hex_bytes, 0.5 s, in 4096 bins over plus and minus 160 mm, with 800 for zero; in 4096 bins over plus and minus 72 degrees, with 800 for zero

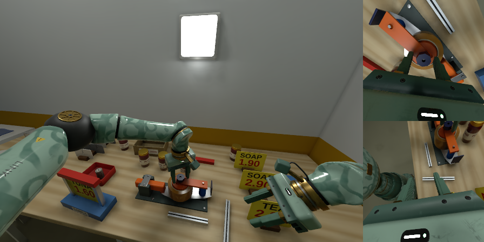R 195 369 212, -69 71 14, 18 -1 98, 50. L -4 435 380, 1 100 0, -93 1 -38, 50. Base. Camera 1358, 0 42 91, 100 0 0

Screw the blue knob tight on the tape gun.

8008008008008008008C87FD8017DA8057FF1658AD800800800
